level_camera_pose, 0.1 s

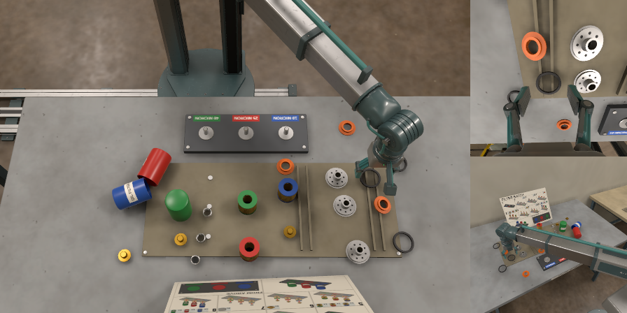R 333 1119 470, 0 100 0, -100 0 0, 67. Base. Camera 1167, -2 91 42, 100 2 0
R583780367500600500400500500067 B500500500

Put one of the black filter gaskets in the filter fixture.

R583785368
